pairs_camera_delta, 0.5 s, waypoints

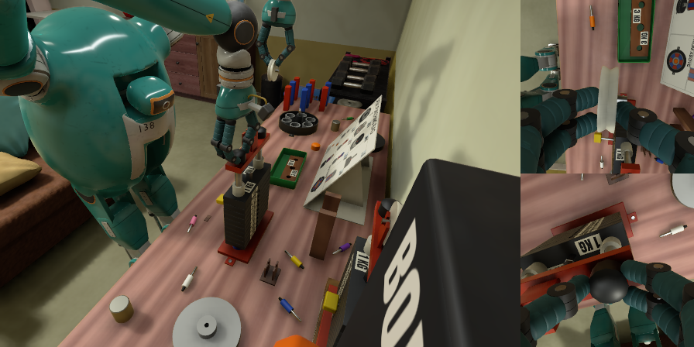R -45 -46 582, -2 77 64, -63 48 -61, 23, tips 0 -21 146, 12 19 146, -12 19 146. L 39 -321 787, -8 79 61, 92 29 -26, 9, tips 0 13 145, 12 -13 146, -12 -13 146. Base. Camera 623, 4 -80 -60

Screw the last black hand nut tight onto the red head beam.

R: position x=+1 y=-1 z=-3 rotation rx=-0.1 ry=+3.9 rz=+3.3 grip=-15 thumb thumb_x=+0 thumb_y=+8 thumb_z=-3 index index_x=+0 index_y=-6 index_z=-2 middle middle_x=+0 middle_y=-5 middle_z=-1 | L: position x=+0 y=+1 z=+0 grip=-9 thumb thumb_x=+0 thumb_y=-15 thumb_z=-6 index index_x=+0 index_y=+11 index_z=-4 middle middle_x=+0 middle_y=+12 middle_z=-5 | base forward=-1 left=+0 turn_left=+0.0
